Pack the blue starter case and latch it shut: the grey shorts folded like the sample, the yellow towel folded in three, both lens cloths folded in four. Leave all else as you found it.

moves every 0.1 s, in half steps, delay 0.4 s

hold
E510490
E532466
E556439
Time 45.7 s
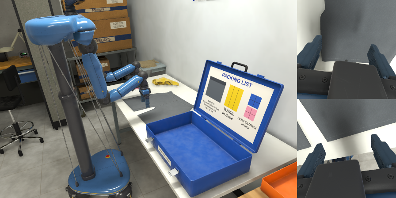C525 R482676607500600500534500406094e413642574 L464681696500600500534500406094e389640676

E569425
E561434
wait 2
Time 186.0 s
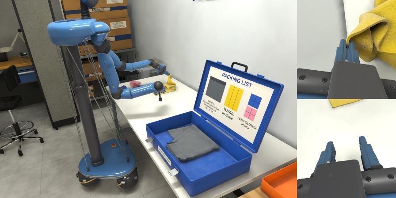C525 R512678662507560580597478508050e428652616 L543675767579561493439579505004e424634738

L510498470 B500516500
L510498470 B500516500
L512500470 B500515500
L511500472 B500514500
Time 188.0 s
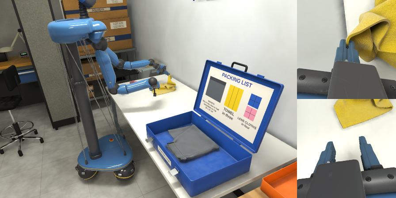C525 R503678685507560580597478508050e419652638 L544675767579561493439579505004e420632751

R502496512499508497497
R503496520497516497500
R504496527497524497500
R506494533496530494500
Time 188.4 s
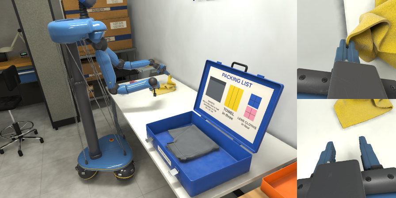C525 R503678685508560580597478507050e419652638 L544675767579561493439579505004e420632751

R505492536496534494494
R505492536496534494500
R507494535497534492500
R508494533497536492500
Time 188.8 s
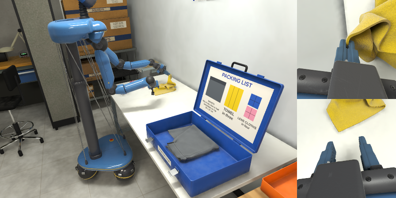C525 R504677691523562575596475491047e412652639 L544675767579561493439579505004e420632751

R506496533498534495497
R504496532503532499500
R503498531509528504500
R503498531515526510500
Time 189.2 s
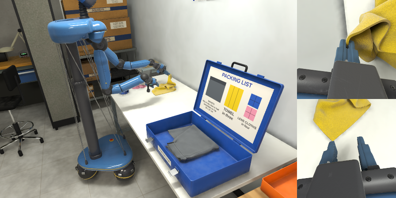C525 R505675699545562564589470467043e404652637 L544675767579561493439579505004e420632751

R503500531522524515500
R501500529524522516500
R501502529524522516500
R501502529521522517500
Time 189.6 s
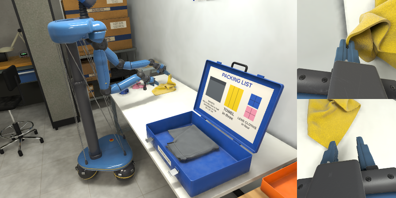C525 R506675705556561557581473449040e403652636 L544675767579561493439579505004e420632751

R502502527521522517497
R502502527524522516500
R502504527524522516500
R500504526522522515500
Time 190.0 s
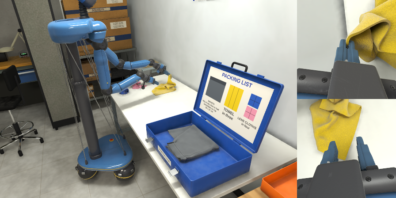C525 R507675712558558557573493432040e404652637 L544675767579561493439579505004e420632751

R500504526522520515500
R503504525524522516500
R505504526523522518500
R502504527521522517500
